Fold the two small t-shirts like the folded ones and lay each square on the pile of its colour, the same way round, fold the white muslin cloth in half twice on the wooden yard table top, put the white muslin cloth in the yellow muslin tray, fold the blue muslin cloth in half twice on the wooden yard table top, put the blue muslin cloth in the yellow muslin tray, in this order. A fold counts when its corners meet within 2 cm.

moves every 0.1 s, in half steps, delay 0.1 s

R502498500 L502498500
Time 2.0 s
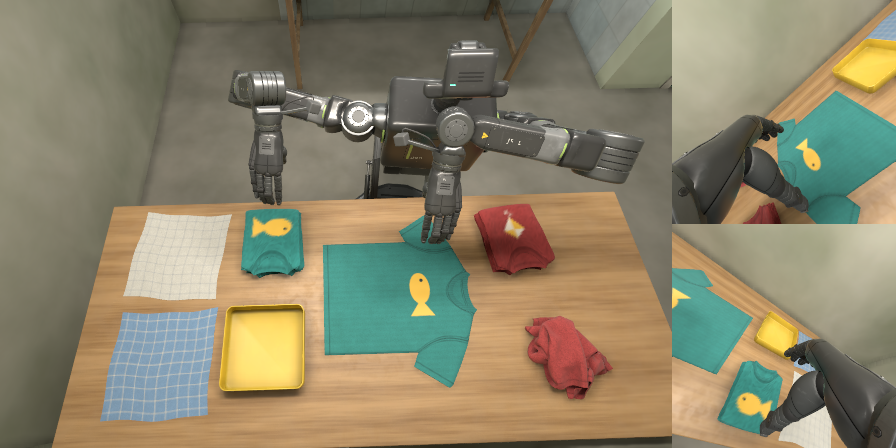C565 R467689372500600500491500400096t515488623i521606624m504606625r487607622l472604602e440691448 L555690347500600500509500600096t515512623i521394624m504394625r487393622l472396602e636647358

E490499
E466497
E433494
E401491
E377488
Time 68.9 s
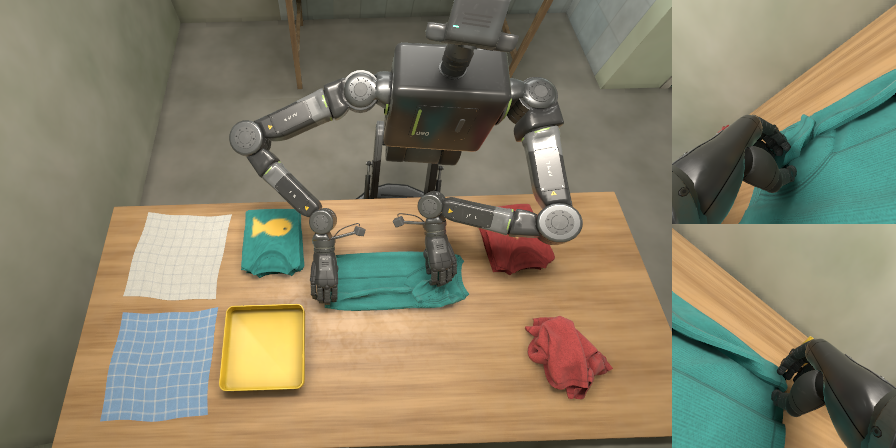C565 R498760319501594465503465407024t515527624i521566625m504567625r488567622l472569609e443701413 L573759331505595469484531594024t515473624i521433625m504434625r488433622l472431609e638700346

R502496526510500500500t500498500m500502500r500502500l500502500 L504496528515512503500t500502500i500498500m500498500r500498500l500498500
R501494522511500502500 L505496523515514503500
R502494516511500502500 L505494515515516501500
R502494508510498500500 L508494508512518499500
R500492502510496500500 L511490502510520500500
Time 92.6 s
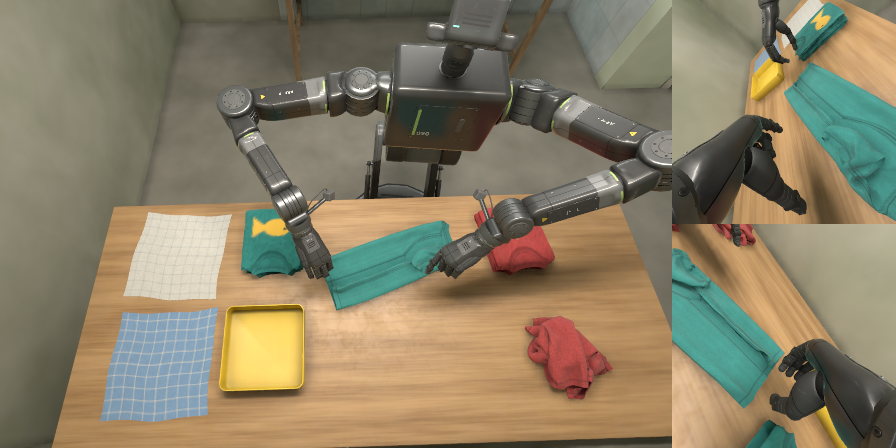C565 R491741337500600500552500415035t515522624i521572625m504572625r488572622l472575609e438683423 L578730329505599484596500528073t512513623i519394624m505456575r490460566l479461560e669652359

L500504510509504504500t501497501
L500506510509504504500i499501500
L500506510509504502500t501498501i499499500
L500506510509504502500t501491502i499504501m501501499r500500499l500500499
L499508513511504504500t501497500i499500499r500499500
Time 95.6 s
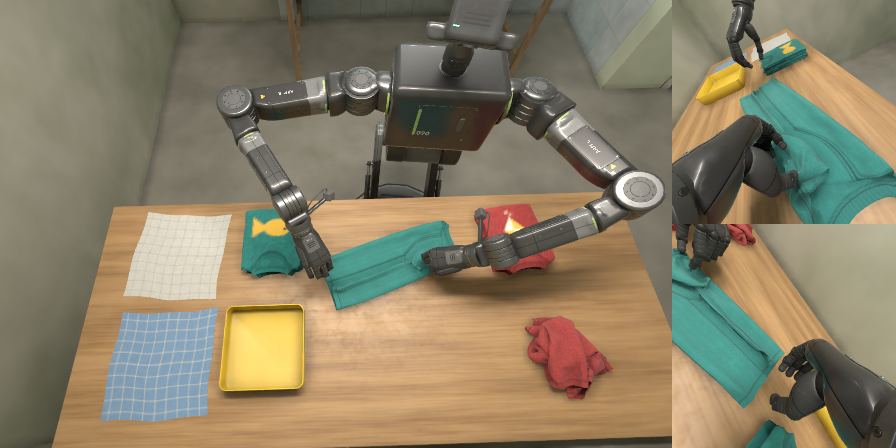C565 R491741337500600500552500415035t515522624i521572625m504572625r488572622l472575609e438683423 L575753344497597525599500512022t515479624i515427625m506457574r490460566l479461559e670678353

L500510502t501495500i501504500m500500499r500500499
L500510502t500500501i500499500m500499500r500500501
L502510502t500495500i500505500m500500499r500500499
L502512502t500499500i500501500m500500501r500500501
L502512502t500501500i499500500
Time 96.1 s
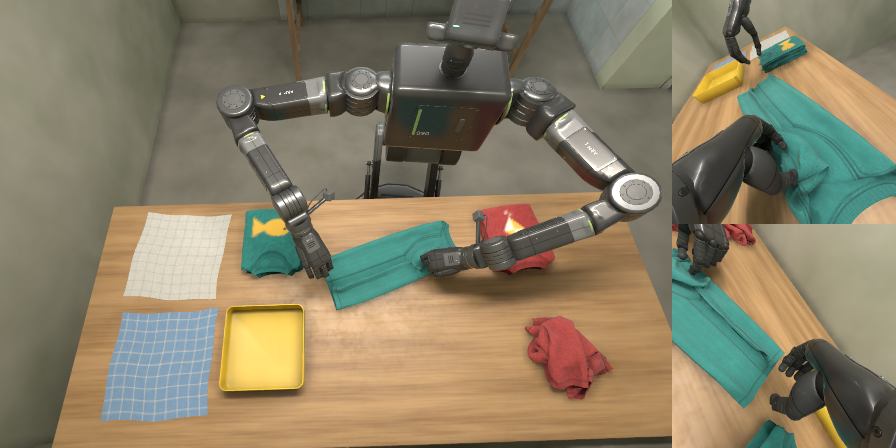C565 R491741337500600500552500415035t515522624i521572625m504572625r488572622l472575609e438683423 L575756344497597525599500512020t515477624i515428625m506456574r490460566l479461559e669679353

L502510502i500498500
L502508502
L502506502
L502504502
hold
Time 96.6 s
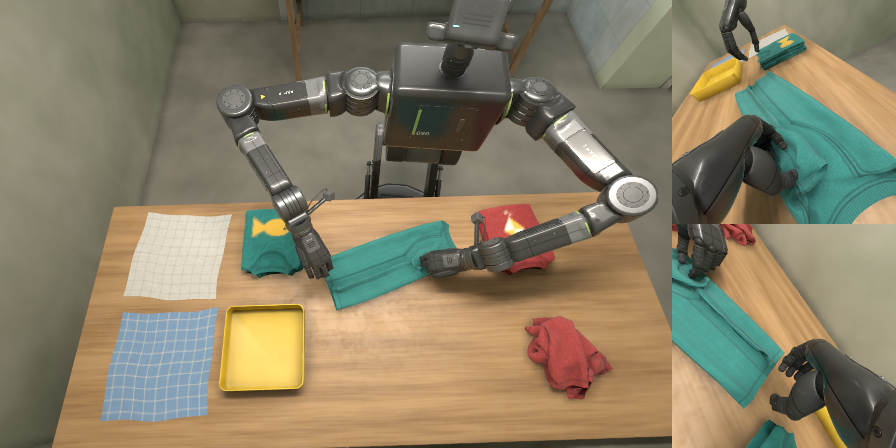C565 R491741337500600500552500415035t515522624i521572625m504572625r488572622l472575609e438683423 L575759344497597525599500512020t515478624i515428625m506456575r490460566l479461559e668681352

hold
Lt500499500
hold
Lt500494499i500504499m500500499r500500499
Lt501490498i501509498m500500497r500500497l500500497
Lt501489498i501511498l501500497
Lt501492498m500500497r500500497
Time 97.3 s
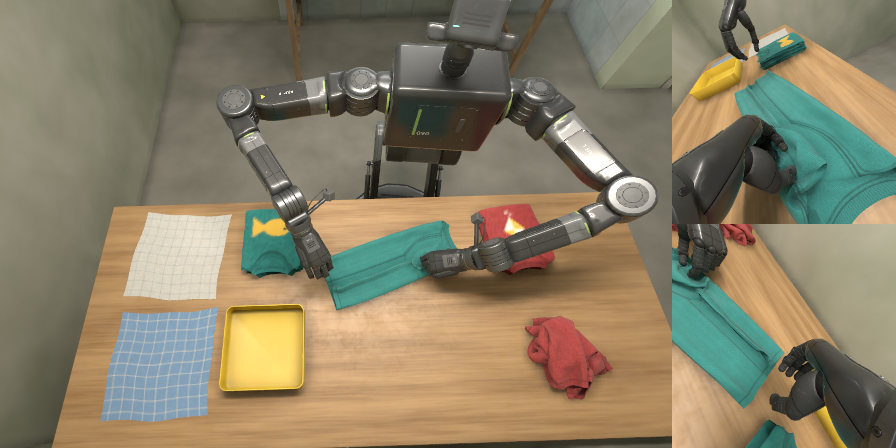C565 R491741337500600500552500415035t515522624i521572625m504572625r488572622l472575609e438683423 L575760344497597525599500512010t516470623i516434624m506456573r490460565l478461558e668681352

Lt500494499i500505499m500500497r500500497l501499498
Lt500496499i500504499m500500497r500500497l501499498
Lt500496500m500500497r500500497l500500498
Li500503500m500500497r500500497l500500498
Lt500497500i500503500m500500497l500500498
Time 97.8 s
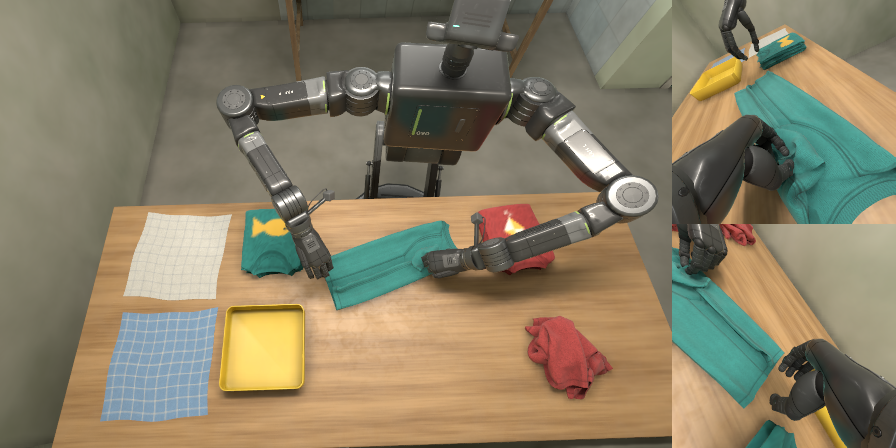C565 R491741337500600500552500415035t515522624i521572625m504572625r488572622l472575609e438683423 L575760344497597525599500512000t516462622i517442622m506456568r490460560l479460554e668681352

Lt500497499i500503500m500500497r500499497l500499498
Lt500496499i500503499m500500497l500499498
Lt500496499i500504499m500499498
Lm500499498r499499499l500499499
Lt500496499m500499499
Lr500499499
Lt500495499r500498499
Li501504499
hold
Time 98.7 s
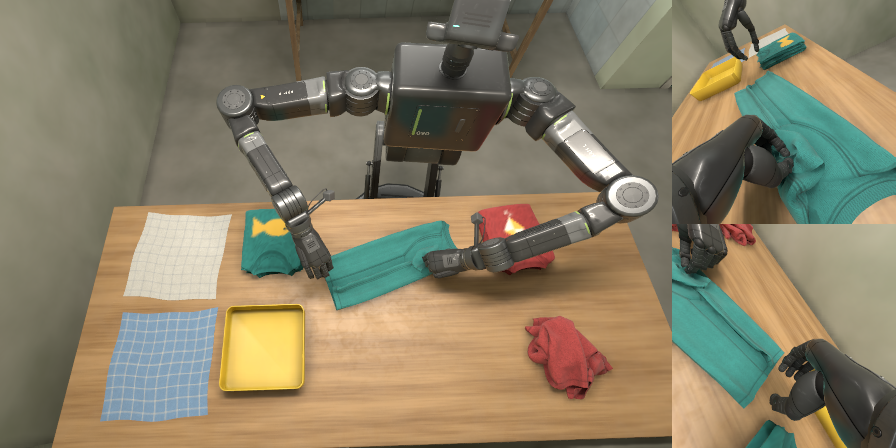C565 R491741337500600500552500415035t515522624i521572625m504572625r488572622l472575609e438683423 L575760344497597525599500512000t516460622i516444623m507455563r490457556l478458551e668681352

Li501505499
hold
Lt500495498i500506498
Lt500494498
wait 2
L500494502498500500500
L500488502496500499500
L502480502491498498500
L502474502489498498500
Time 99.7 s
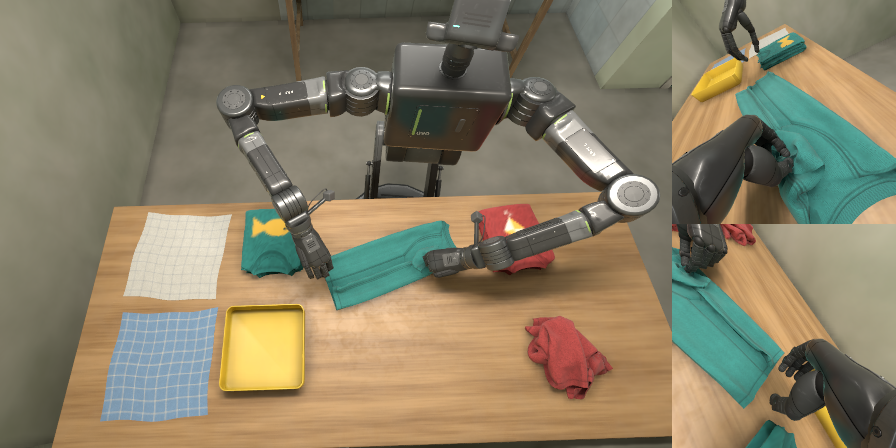C565 R491741337500600500552500415035t515522624i521572625m504572625r488572622l472575609e438683423 L575758344497597523599500512000t516460623i516445624m507455563r490457556l478458551e668680352

L502470502485498499500e498454502
L500466502484498500500e492444502
L500464502483496498500e493440504
L503464503483496498500
L503468503485498497500
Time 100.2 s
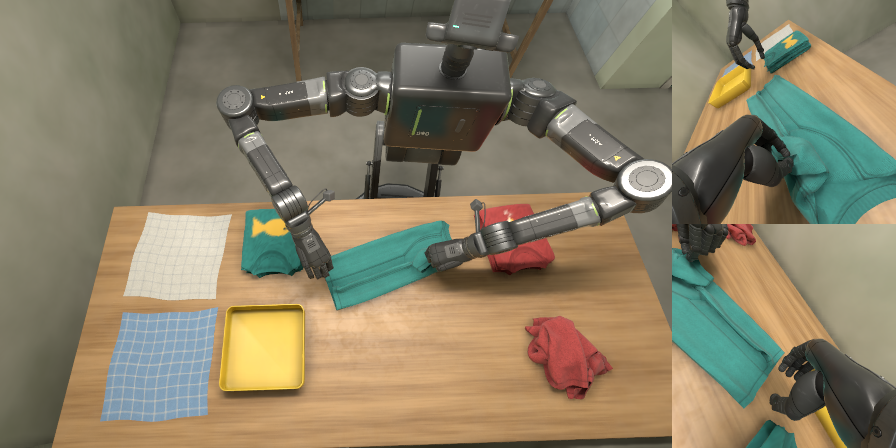C565 R491741337500600500552500415035t515522624i521572625m504572625r488572622l472575609e438683423 L575750343498600509599500515000t516460623i516445624m507455563r490457556l478458551e668668353

L502474502487498497500e501476506
L500480502491498498500e507492505
L502484500494498499500e509500504
hold
hold
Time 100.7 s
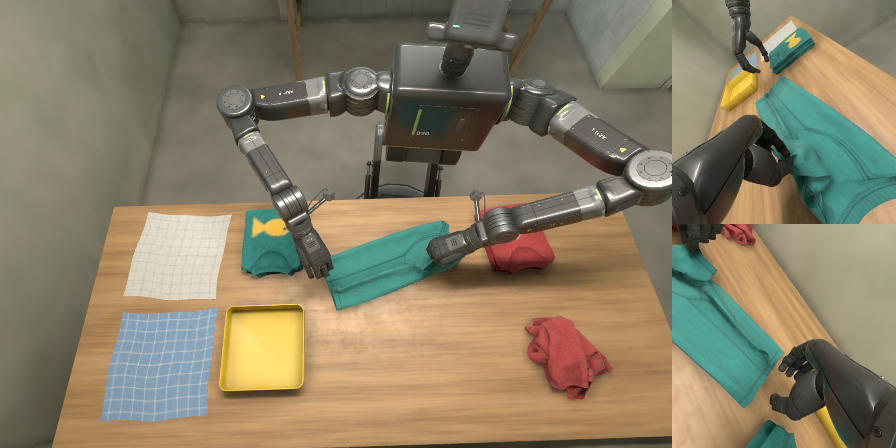C565 R491741337500600500552500415035t515522624i521572625m504572625r488572622l472575609e438683423 L575745343500600500599500517000t516460623i516445624m507455563r490457556l478458551e668662355

L500498502
hold
L502496502498500500500
L503494497
L505492495496498499500
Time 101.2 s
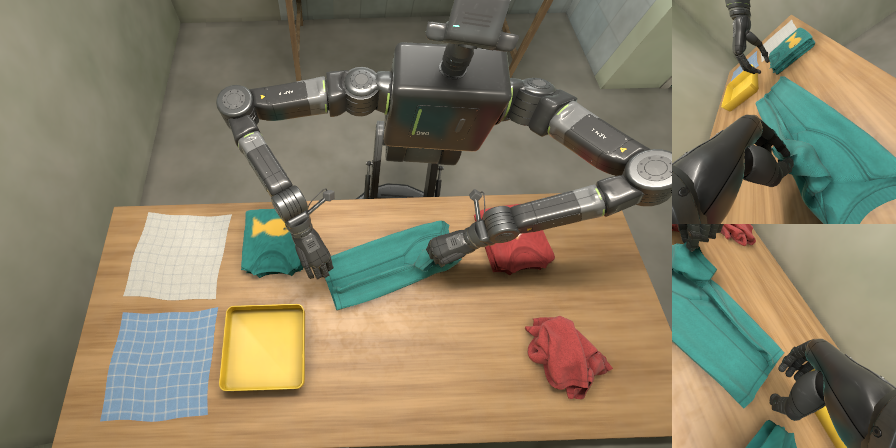C565 R491741337500600500552500415035t515522624i521572625m504572625r488572622l472575609e438683423 L575745343500600500599500517000t516460623i516445624m507455563r490457556l478458551e668662355

L504488491493498497500
L504484489491498498500
L505480485489496498500
L506476482487494499500
L506472480485494497500
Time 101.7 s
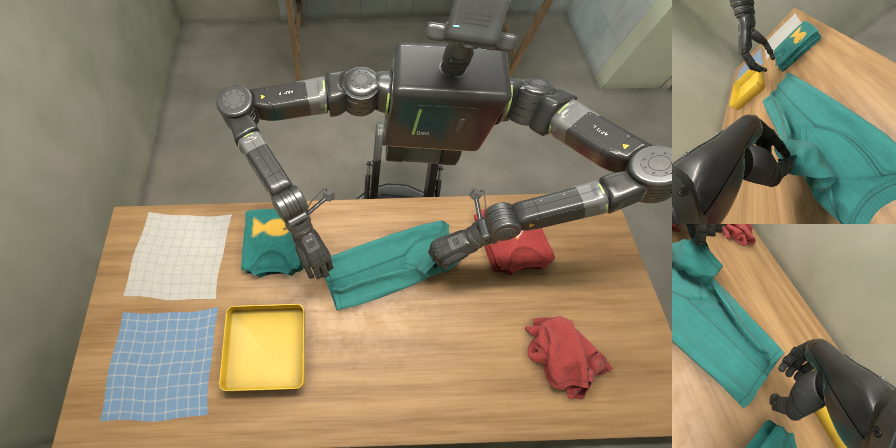C565 R491741337500600500552500415035t515522624i521572625m504572625r488572622l472575609e438683423 L575741339502600492598500520000t516460623i516445624m507455563r490457556l478458551e669660355

L504470481485494497500
L504470481485492495500
L502472481485492497500
L503476485487494497500
L504480489491494498500
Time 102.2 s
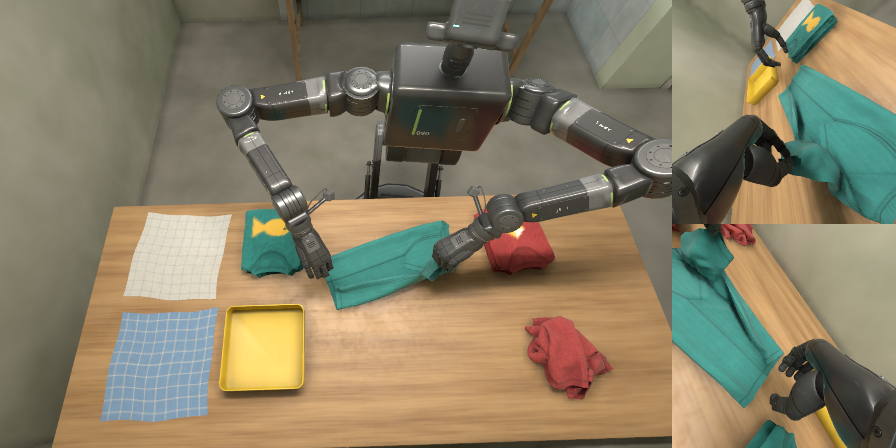C565 R491741337500600500552500415035t515522624i521572625m504572625r488572622l472575609e438683423 L576734333505598479597500526000t516460623i516445624m507455563r490457556l478458551e669656357

L502484491493496497500
L501488494496498499500
hold
L502498500498498500500
hold
